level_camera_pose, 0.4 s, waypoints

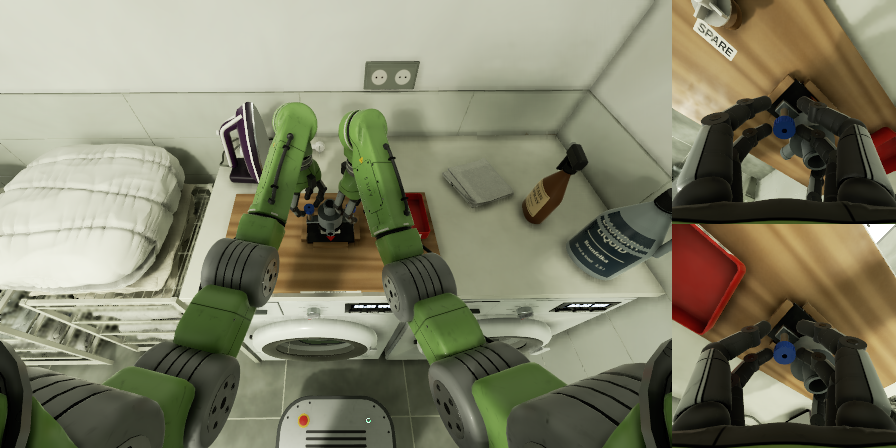R 52 611 479, 0 100 1, -74 0 -68, 27, tips 18 -21 147, 18 22 146, -18 22 146, -18 -22 147. L -83 611 500, 0 100 0, 74 0 67, 27, tips 18 22 147, 18 -22 146, -18 -22 146, -18 22 146. Base. Head 0 54. Camera 740, 0 82 58, 100 0 0
R513653370500600501426500432027t500500500i500500500m500500500r500500500 L479653375500600500574500567027t500500500i500500500m500500500r500500500 B500500500 E500500

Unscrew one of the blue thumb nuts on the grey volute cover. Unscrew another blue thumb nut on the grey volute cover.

R514653372500600500467500406015t500507498i500492498m500491498r500509498 L478653373500600500534500594011t500491497i500511497m500512497r500489497
